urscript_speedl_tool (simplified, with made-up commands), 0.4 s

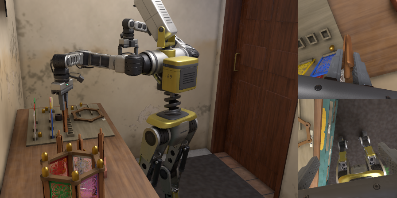R -117 302 1768, 0 100 0, 72 0 69, 110. L -373 441 1252, 1 100 1, -23 1 -97, 18. Base. Camera 633, 1 30 95, 100 -3 0

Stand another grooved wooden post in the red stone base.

right: speedl(in_tool([0.000, 0.000, 0.000, 0.00, 0.00, 0.00]), a=5)
right: rq_move(0)
left: speedl(in_tool([0.103, 0.215, -0.013, 0.01, -0.01, -0.46]), a=5)
left: rq_move(254)
set_base([0.000, 0.000, 0.000])
